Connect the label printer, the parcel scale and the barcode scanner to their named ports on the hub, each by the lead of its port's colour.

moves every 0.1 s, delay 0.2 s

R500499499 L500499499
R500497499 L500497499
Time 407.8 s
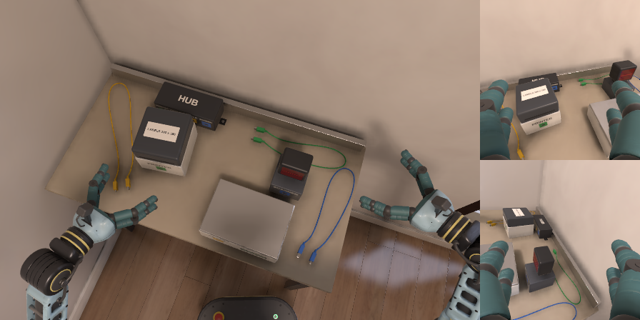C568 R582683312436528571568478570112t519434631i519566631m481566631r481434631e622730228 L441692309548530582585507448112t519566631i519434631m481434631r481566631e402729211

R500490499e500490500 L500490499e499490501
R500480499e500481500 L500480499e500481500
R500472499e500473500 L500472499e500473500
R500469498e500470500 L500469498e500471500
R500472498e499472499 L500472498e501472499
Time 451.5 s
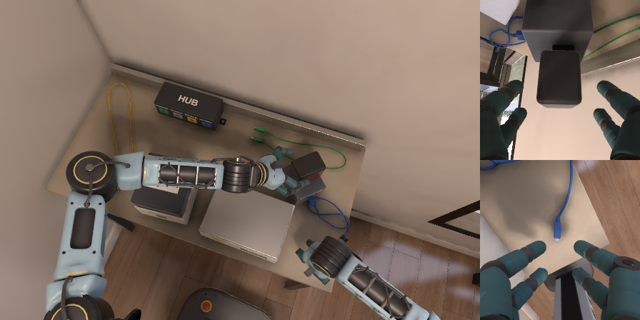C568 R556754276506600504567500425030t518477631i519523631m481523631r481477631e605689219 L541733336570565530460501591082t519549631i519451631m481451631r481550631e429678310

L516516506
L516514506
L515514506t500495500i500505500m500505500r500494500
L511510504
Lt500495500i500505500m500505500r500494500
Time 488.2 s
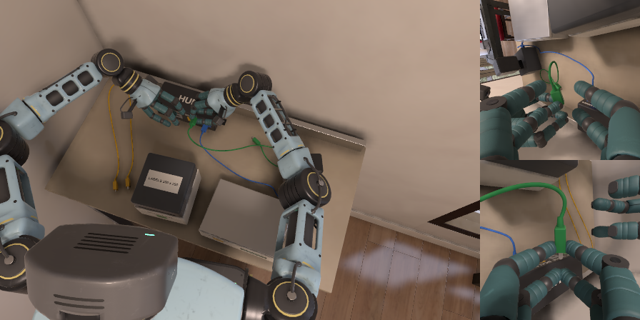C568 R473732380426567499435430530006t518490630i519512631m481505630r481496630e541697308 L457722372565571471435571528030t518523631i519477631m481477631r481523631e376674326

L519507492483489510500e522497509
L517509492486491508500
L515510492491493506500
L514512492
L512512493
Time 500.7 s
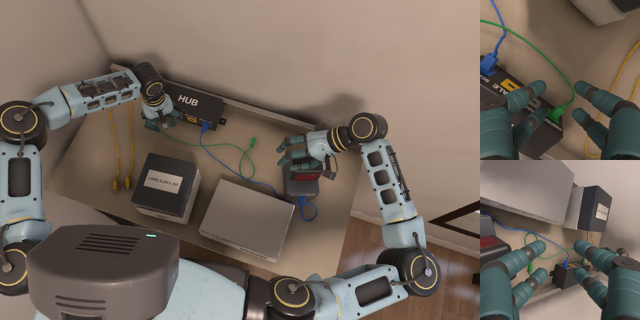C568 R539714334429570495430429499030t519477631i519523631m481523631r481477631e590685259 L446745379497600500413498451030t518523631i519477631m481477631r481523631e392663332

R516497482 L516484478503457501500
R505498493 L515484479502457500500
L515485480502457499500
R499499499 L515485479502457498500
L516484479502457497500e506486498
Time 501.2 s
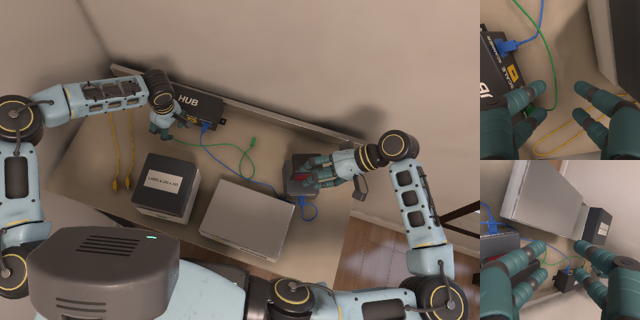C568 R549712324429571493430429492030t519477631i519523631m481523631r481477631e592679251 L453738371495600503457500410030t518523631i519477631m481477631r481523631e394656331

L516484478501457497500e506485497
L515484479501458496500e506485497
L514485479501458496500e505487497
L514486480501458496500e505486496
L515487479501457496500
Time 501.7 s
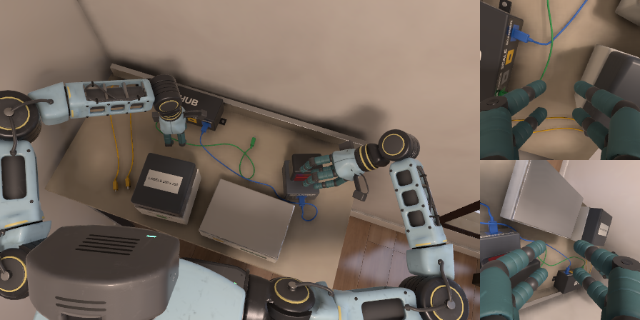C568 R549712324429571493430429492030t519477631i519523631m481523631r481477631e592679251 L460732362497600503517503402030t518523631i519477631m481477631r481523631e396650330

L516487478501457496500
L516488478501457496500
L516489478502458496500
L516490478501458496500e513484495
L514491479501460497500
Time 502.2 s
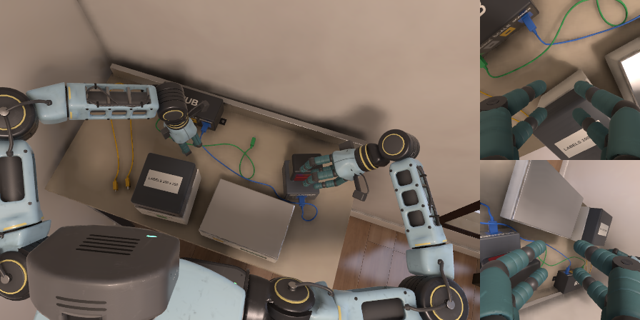C568 R549712324430571493430429492030t519477631i519523631m481523631r481477631e592679251 L467727354501600504571502429030t518523631i519477631m481477631r481523631e399644328

L510494485501471497500
L504497491501484499500
L501499497500494499500
hold
hold
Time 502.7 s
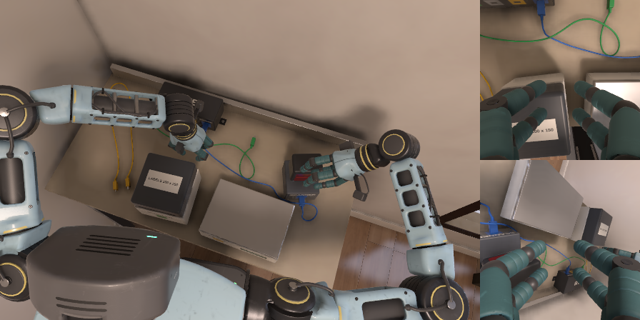C568 R549712324430571493430429492030t519477631i519523631m481523631r481477631e592679251 L472724348502600507594501466030t518523631i519477631m481477631r481523631e402639326

hold
L499499499
hold
R498500499 L498499499
hold
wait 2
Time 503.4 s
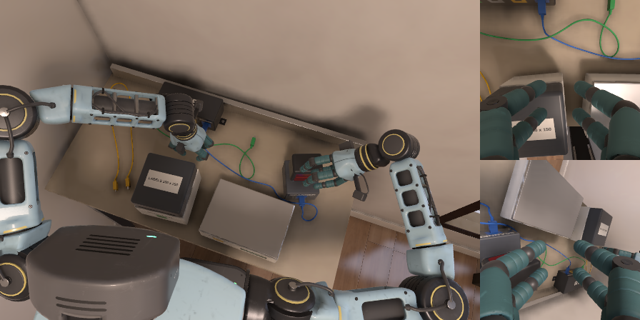C568 R549712324430571493430429492030t519477631i519523631m481523631r481477631e592679251 L472724348502600506594500466030t518523631i519477631m481477631r481523631e402640327

hold
B500500503
B499500513
B498501528
B497501543
B497501556
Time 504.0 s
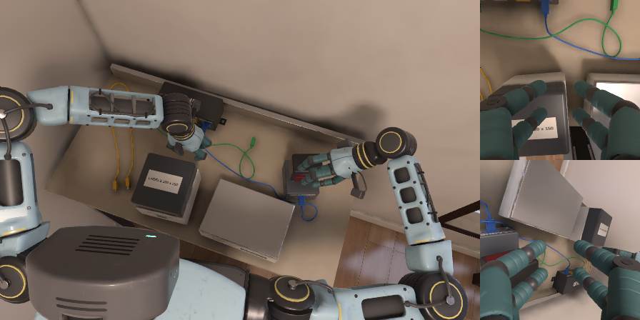C568 R546713327430570491430429489030t519477631i519523631m481523631r481477631e591679256 L468724348502600506595500470030t518523631i519477631m481477631r481523631e398640324

B496501566
R499499499 B495501573
L499499499 B495501576
B495501576
B495501573
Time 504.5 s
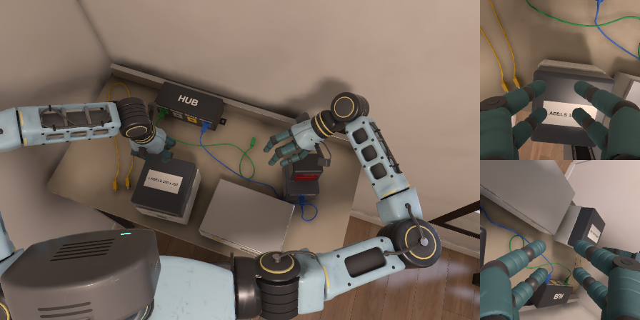C568 R521712341434571474435429473030t519477631i519523631m481523631r481477631e583679283 L441724344500600507600500493030t518523631i519477631m481477631r481523631e379640304

B495501567
B496501558
B497501546
B498501532
B499500517
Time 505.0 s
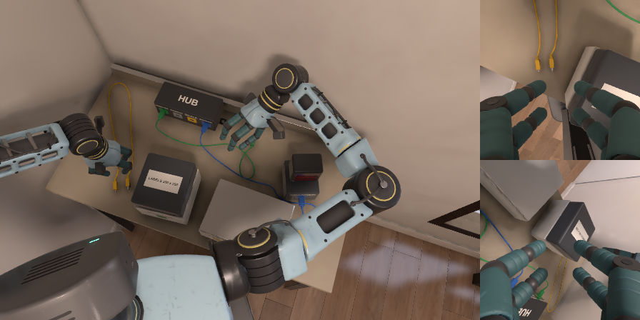C568 R496712350442571460442429459030t519477631i519523631m481523631r481477631e569679307 L417724334499600507599500516030t518523631i519477631m481477631r481523631e366640282

hold
hold
hold
hold
hold
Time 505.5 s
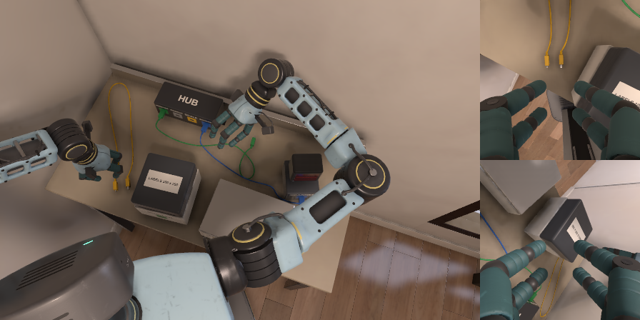C568 R493712351443571458444429458030t519477631i519523631m481523631r481477631e567679310 L415724332499600507598500518030t518523631i519477631m481477631r481523631e365640279

L499519499
L500538501
L500555502
L499560501e508528518
L499561500e510528517
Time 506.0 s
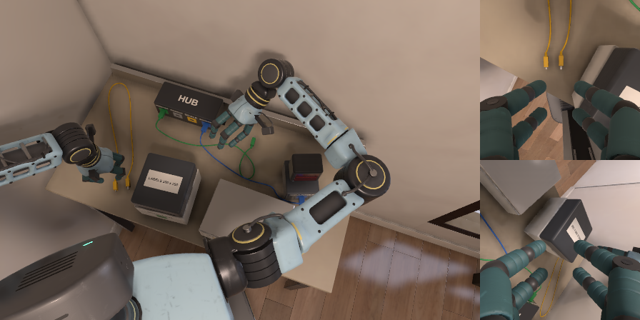C568 R493712350443571458444429458030t519477631i519523631m481523631r481477631e567679310 L415734333499600506598500518030t518523631i519477631m481477631r481523631e366644282

L499557499
L500540498
L500521498
hold
hold
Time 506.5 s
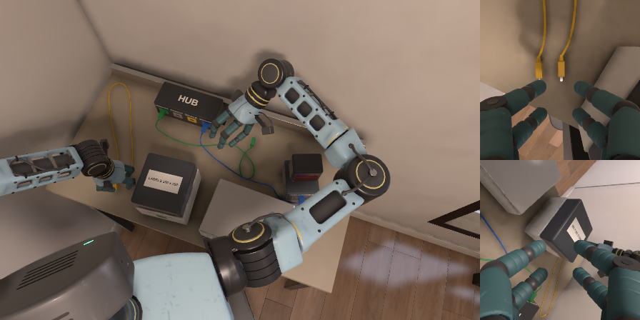C568 R493712351443571458444429458030t519477631i519523631m481523631r481477631e567679310 L415754333499600506598500518030t518523631i519477631m481477631r481523631e369654288

hold
hold
L501512498501500500500t500498500i500504499m500505499r500496499
L502525497t500491497i500515495m500516495r500485495
L503533496t500497500i500506499m500506499r500495499e500529506
L503533495t500490497i500516494m500516494r500484495e497532504
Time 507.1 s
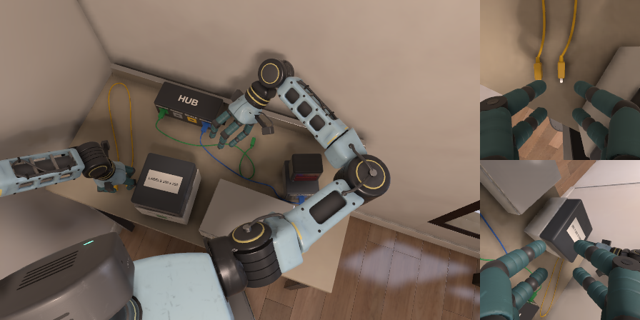C568 R493712350443571458444429458030t519477631i519523631m481523631r481477631e567679310 L415756333499600507598500519027t518522631i519478631m481479631r481521631e370656288

L501527496t500499500i500502500m500502500r500498500e497531503
L500522497t500503501i500494502m500493502r500506502e496524500
L500518498r500510504e499521501
L500515499t500504502i500492503r500508503e498518500
L500510499
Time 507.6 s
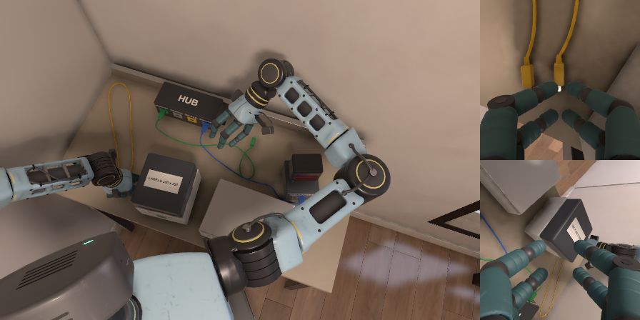C568 R493712350443571458444429458030t519477631i519523631m481523631r481477631e567679310 L416769332499600507598500518018t518519630i519484630m481484630r481516630e369668290

hold
hold
Lt500495500i500505500m500504500r500495500
hold
Lt500495500i500505500
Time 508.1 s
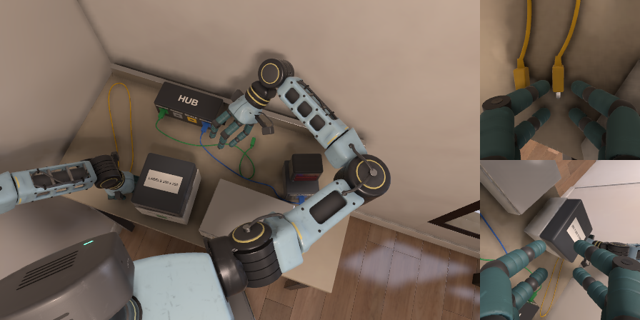C568 R493712350443571458444429458030t519477631i519523631m481523631r481477631e567679310 L416771332499600507598500518023t518520631i519481631m481480631r481519631e369670290

Lt500495500i500505500m500504500r500495500
Lt500495500i500505500m500504500r500495500
Lt500495500i500505500m500504500
Lt500500499i500500499m500504501r500495501
Lt500500499i500500499m500504500r500496500
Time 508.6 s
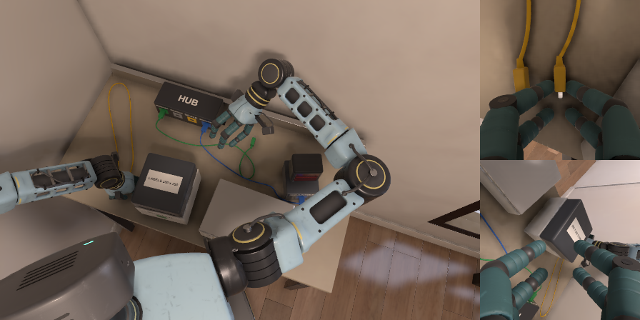C568 R493712350443571458444429458030t519477631i519523631m481523631r481477631e567679310 L416771332499600507598500518009t518513632i519487632m481486631r481513631e369671290

Lm500504500r500495500
Lm500505500r500494500
Lm500505500
Lm500505500
Lt500492497i500512495m500511494r500489494
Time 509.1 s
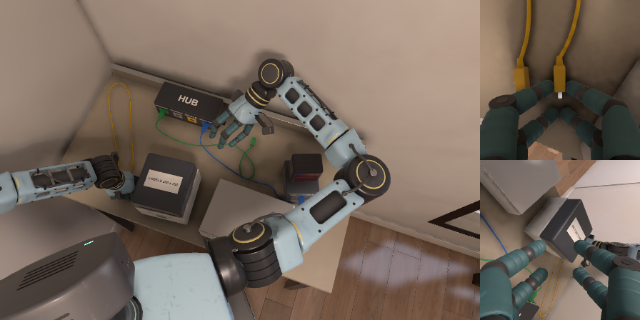C568 R493712350443571458444429458030t519477631i519523631m481523631r481477631e567679310 L416771332499600507598500519010t518513631i519486631m481492631r481507631e369670290

Lt500484492i500525487m500522486r500477485
Lt500478488i500533480m500531478r500469477
Li500531481m500530479
hold
Lt500481490
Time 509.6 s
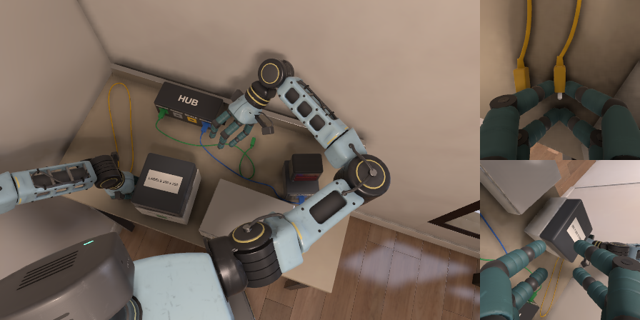C568 R493712350443571458444429458030t519477631i519523631m481523631r481477631e567679310 L416771332499600507598500518006t518510630i519489630m481495630r481504630e369671290

hold
hold
R485503508501500498500e499502501 L500477499e489496494
R469507517503500496500e475524526 L499455500501500500500
R456510525504500494500 L498437502505505500500
R451512527504501493500 L497435504509511500500
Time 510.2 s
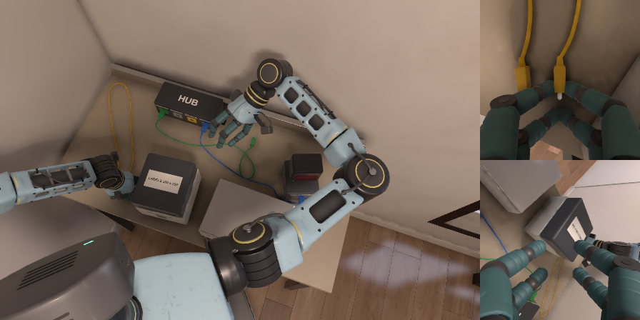C568 R490713353444572459443430457030t519477631i519523631m481523631r481477631e565681313 L416766332499600508598500518006t518510630i519489630m481495630r481504630e366669288

R451511528505501493500 L498444507514518501500
R452511527505501493500 L498456510518523502500
R453511527505501493500 L498470514520528503500e487481486
R455511525505502494500 L497480517521531504500e489487488
R467508518 L497488521521532505500e491493491
